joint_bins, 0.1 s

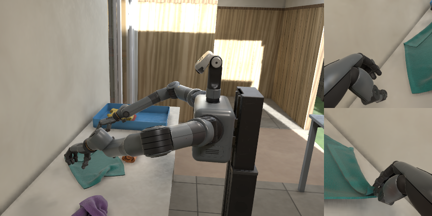R joints 65 75 -88 81 101 -10 -4, 711 -393 870, 27 9 -96, 91 30 28, 0, tips 18 45 120, 24 56 125, 6 56 124, -13 51 121. L joints 83 79 -99 116 38 -27 69, 636 166 971, 22 -10 -97, -89 39 -24, 38, tips 17 -20 124, 26 -74 124, 6 -74 124, -15 -75 121. Torso joints 629. Base. Camera 153 1264 1605, 10 -95 -30, -99 -11 3

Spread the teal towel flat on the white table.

129 128 127 128 127 128 129 0 128 128 128 128 128 128 128 128 128 128 128 128 128 128 128 128 128 128 128 101 128 128 128 128 128 128 128 128 128 128 128 128 128 128 128 128
